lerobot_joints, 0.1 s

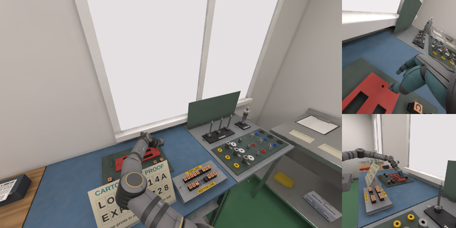R joints -38 77 -71 72 41 45 82, 641 -89 79, 35 2 -94, 2 -100 -1, 17, tips 12 19 104, 12 61 106, 5 37 62. Torso joints 586. Base. Head -26 31. Camera 21 119 742, 77 -38 -52, -45 -90 0
{"j1.pos": -38.3, "j2.pos": 77.3, "j3.pos": -71.0, "j4.pos": 72.3, "j5.pos": 40.8, "j6.pos": 45.2, "j7.pos": 82.0, "grip.pos": 21, "thumb_x.pos": 12.3, "thumb_y.pos": 19.3, "thumb_z.pos": 104.2, "index_x.pos": 12.5, "index_y.pos": 60.5, "index_z.pos": 105.7, "middle_x.pos": 5.2, "middle_y.pos": 36.6, "middle_z.pos": 62.2, "t1.pos": 586.3, "forward.pos": 0.0, "left.pos": 0.0, "turn_left.pos": 0.0, "pan.pos": -26.4, "tilt.pos": 31.3}

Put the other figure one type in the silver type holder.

{"j1.pos": -30.6, "j2.pos": 77.2, "j3.pos": -62.7, "j4.pos": 59.4, "j5.pos": 43.1, "j6.pos": 34.1, "j7.pos": 68.4, "grip.pos": 20, "thumb_x.pos": 12.4, "thumb_y.pos": 18.7, "thumb_z.pos": 104.2, "index_x.pos": 12.4, "index_y.pos": 60.2, "index_z.pos": 105.7, "middle_x.pos": 5.1, "middle_y.pos": 36.7, "middle_z.pos": 62.4, "t1.pos": 586.3, "forward.pos": 0.1, "left.pos": 0.1, "turn_left.pos": 0.0, "pan.pos": -26.4, "tilt.pos": 31.3}
